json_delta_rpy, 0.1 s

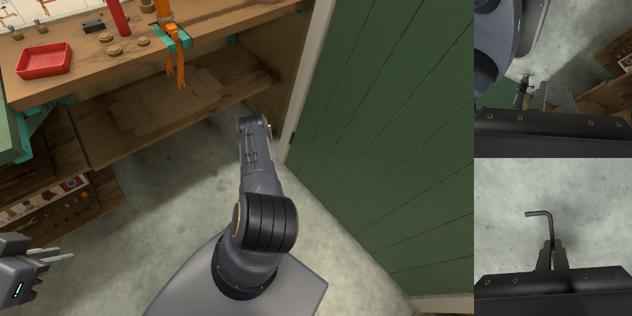R 262 -537 43, 7 2 -100, 27 -96 0, 6. L 298 78 695, 11 -32 -94, 95 32 0, 20. Base. Camera 15 -56 1112, 34 -43 -84, -78 -62 0

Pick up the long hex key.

{"right": {"position": {"x": -0.5, "y": 0.1, "z": 20.2}, "rotation": {"roll": 0.3, "pitch": -0.2, "yaw": 2.8}, "grip": 0.00}}
